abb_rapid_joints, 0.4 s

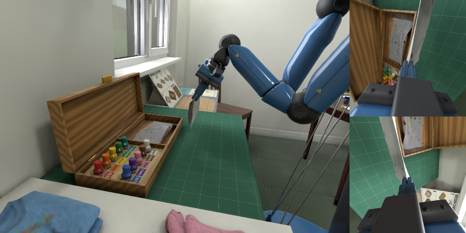R joints -5 13 119 -2 -103 -87, 564 -180 187, 48 1 -88, 88 2 48, 2. L joints -29 19 109 -14 -103 -67, 560 12 185, 47 1 -88, -88 -1 -47, 2. Torso joints 640. Base. Camera 458 857 391, 20 -92 -33, -97 -23 4
T_ROB_R: MoveAbsJ [-5.1,12.9,119.1,-2.2,-103.3,-86.9], vmax, fine, tool0;
T_ROB_R: g_MoveTo 2.4;
T_ROB_L: MoveAbsJ [-28.6,19.4,108.9,-13.7,-103.0,-67.1], vmax, fine, tool0;
T_ROB_L: g_MoveTo 2.3;
Set_torso [640.2];
Set_base [0.0,0.0,0.0];

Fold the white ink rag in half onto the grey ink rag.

T_ROB_R: MoveAbsJ [-13.0,19.6,108.6,-5.6,-99.5,-80.2], vmax, fine, tool0;
T_ROB_R: g_MoveTo 0.1;
T_ROB_L: MoveAbsJ [-18.8,21.0,106.2,-9.7,-99.9,-74.9], vmax, fine, tool0;
T_ROB_L: g_MoveTo 0.8;
